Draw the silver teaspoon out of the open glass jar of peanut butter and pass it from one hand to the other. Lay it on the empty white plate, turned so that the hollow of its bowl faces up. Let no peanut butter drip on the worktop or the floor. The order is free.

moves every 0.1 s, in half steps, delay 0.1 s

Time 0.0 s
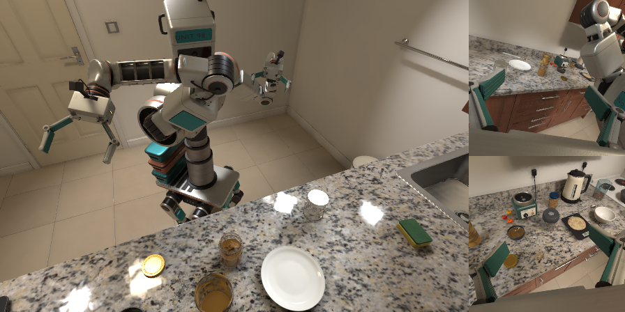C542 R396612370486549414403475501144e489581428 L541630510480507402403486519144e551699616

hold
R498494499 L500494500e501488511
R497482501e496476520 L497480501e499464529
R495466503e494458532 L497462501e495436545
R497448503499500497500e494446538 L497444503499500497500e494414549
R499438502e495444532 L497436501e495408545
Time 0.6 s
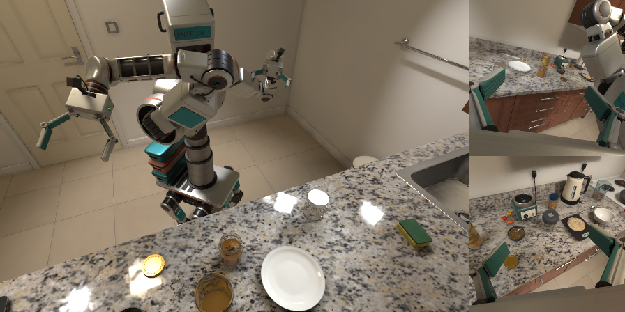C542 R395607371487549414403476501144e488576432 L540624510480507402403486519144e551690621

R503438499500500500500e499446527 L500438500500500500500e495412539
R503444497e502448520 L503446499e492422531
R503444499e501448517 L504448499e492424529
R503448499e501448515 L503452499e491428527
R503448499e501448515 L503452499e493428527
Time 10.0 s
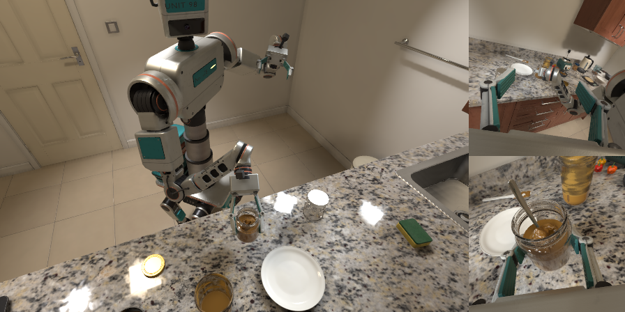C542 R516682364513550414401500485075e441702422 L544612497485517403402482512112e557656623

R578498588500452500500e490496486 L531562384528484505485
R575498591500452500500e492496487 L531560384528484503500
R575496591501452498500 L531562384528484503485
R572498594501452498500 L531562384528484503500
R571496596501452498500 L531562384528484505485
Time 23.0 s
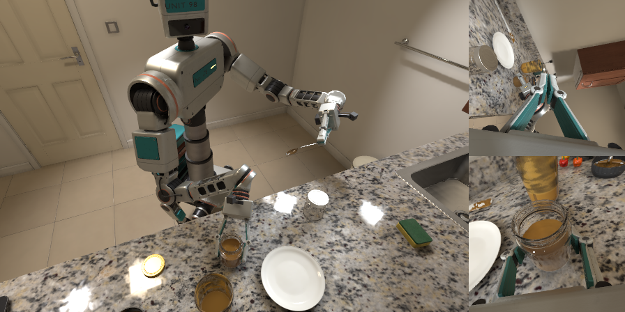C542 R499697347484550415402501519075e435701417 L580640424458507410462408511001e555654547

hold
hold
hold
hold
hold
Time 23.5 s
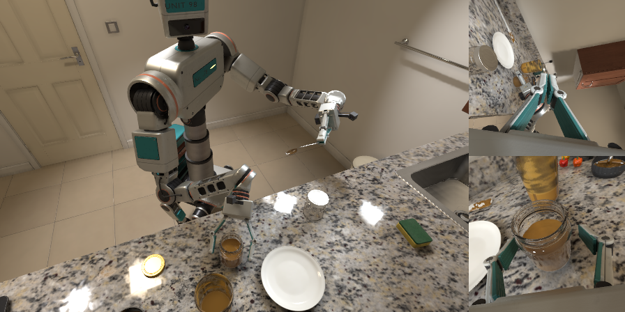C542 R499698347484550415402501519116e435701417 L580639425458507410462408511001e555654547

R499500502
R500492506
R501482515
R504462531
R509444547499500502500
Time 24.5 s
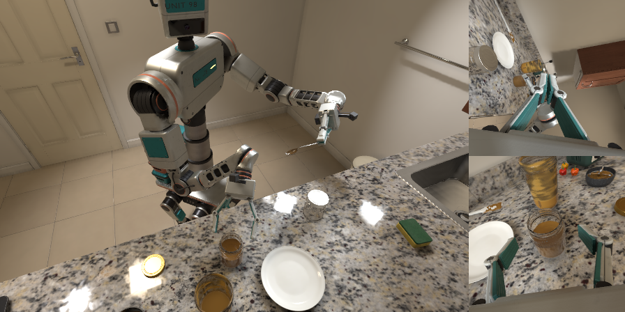C542 R502681361485550415402500517110e452703436 L580639425457507410462408512001e555654547

R537442536498470506495e525494513
R542450527498462506500
R546456520497458508496
R547460518497454508500
R549462517498452506494
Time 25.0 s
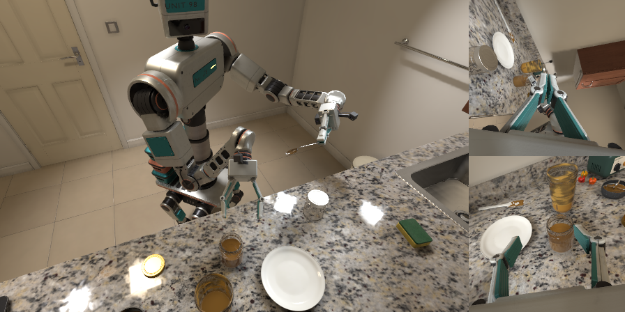C542 R510669368503549413400496494101e455702436 L580639425458507410462408511001e555654547

R549460519498452506500
R548460520498452506495
R549458525498452506500
R548460527498452506495e505484460
R547460529498454506500e510482459
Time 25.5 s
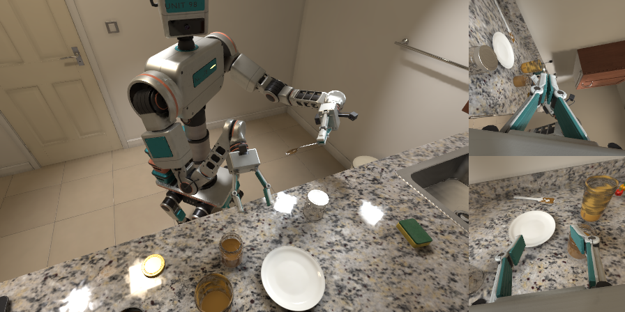C542 R520661372531549418409491461086e455700428 L580639425458507410462408511001e555654547

R547460529498454506495
R548458533498452506500
R549458536498452506494
R548458539498452506500
R547458543500452506494
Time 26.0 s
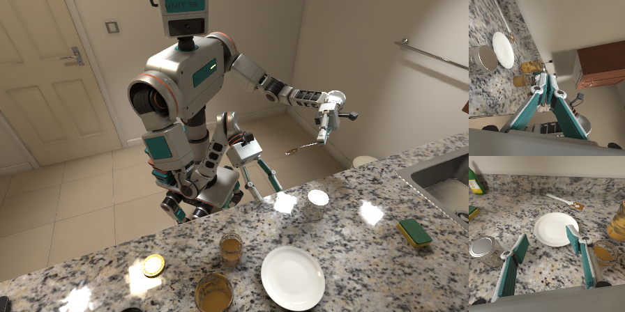C542 R530652379554549432427486433073e459696420 L580639425458507410462408511001e555654547

R548456546500452506500
R547456550500452506493
R548456552498452506500
R547456556498452506493
R547458562498452506500
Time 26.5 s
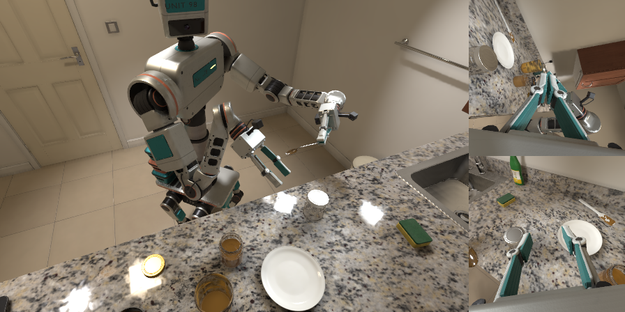C542 R540643388571552453455483412056e466688413 L580639425458507410462408511001e555654547

R545458568498452506492
R545460574500452506500
R543462578500452506491
R541468584500452506500
R540474589499452504493
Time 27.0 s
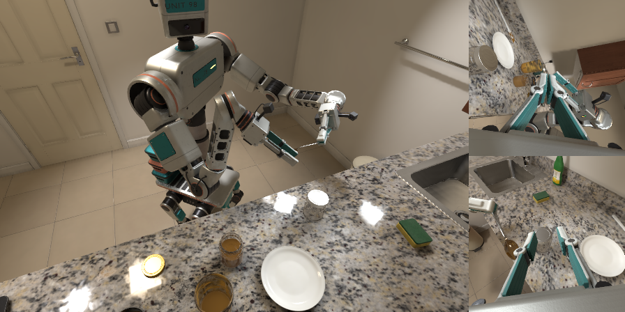C542 R550635403580556479488480403035e475679409 L580639425458507410462408511001e555654547

R536482588499454504500
R531486584499460504500
R523490565499468504500
R516494546499478502500
R509496524
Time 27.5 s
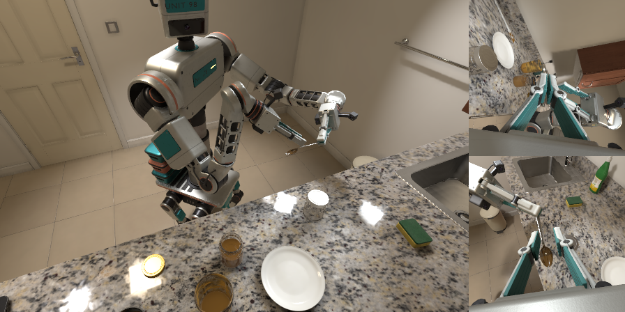C542 R557632419581558502517479404028e482674412 L580639425458507410462408511001e555654547

R504498512502494501497
hold
hold
R500502500500500500500
hold
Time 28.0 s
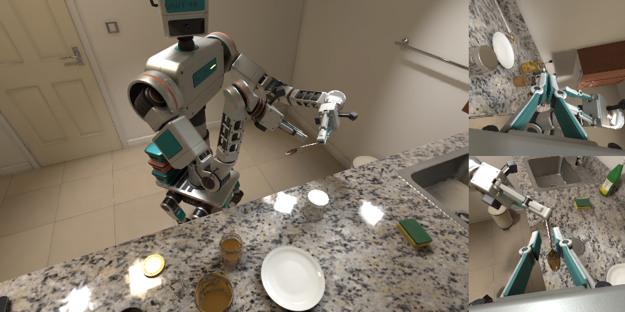C542 R558631422581559505521480404025e483674412 L580639425458507410462408511001e555654547

hold
hold
R507504498
R517510499
R532520500501502498500
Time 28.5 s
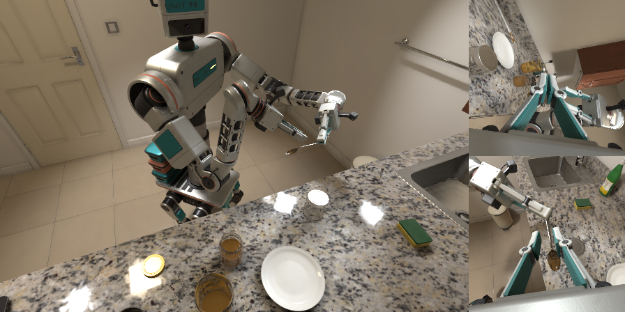C542 R558632422581559505521480404025e483675414 L580639425458507410462408511001e555654547

R542528501501502498497
R548532501
R546530501501502498500
R535524501
R523516501
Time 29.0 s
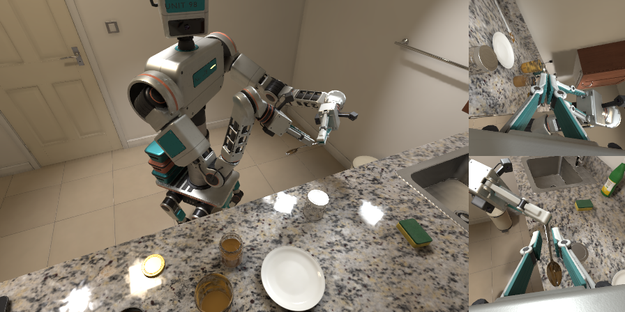C542 R567637422581558505520480404022e486679425 L580639425458507410462408511001e555654547

hold
R504504499
hold
R500500500500500500478
R500500500
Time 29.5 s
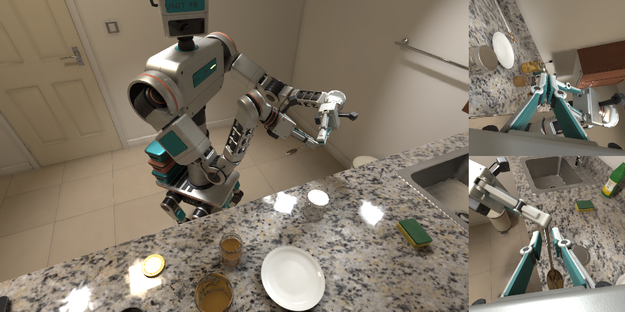C542 R569639422582557504519480404022e486680427 L580639425458507410462408511001e555654547

hold
hold
hold
hold
hold
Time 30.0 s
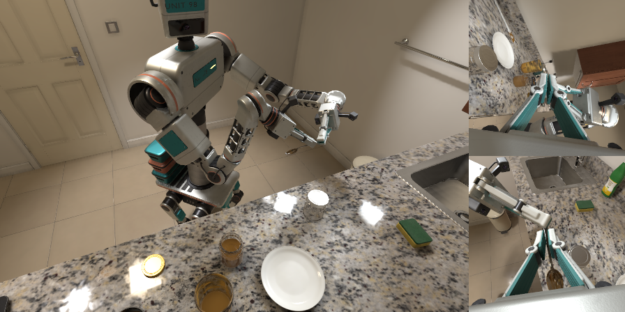C542 R569639422582557505519480404007e486680427 L580639425458506410462408512001e555654547

hold
L500500500500500500510
L500500500500500500509
hold
hold
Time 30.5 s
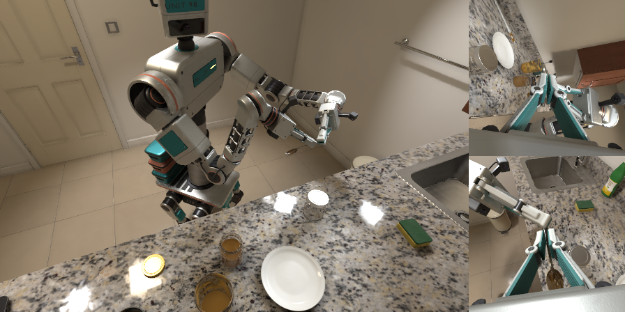C542 R569639422582557505519480404007e486680427 L580639425457506410462408512013e555654547

hold
hold
L503500505
L506500515
R499502496500504500500 L514498532500500500503e504512520
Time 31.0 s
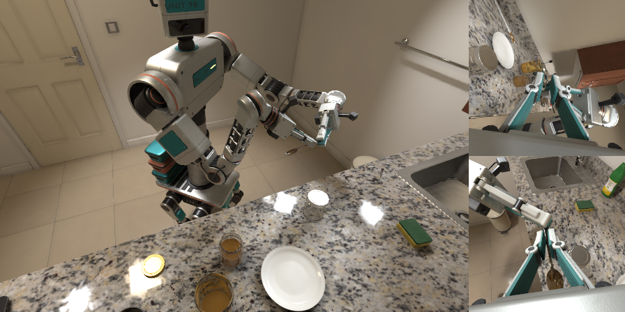C542 R569639422582557505519480404007e486680427 L580639425458507410462408512015e555654547

R499504485500508500500 L522496554
R498510468503514503500 L528492579500500500514
R498518444505524504500 L530488599
R496526423509532505500 L525488608499500502515
R493532407509540505500 L519486608
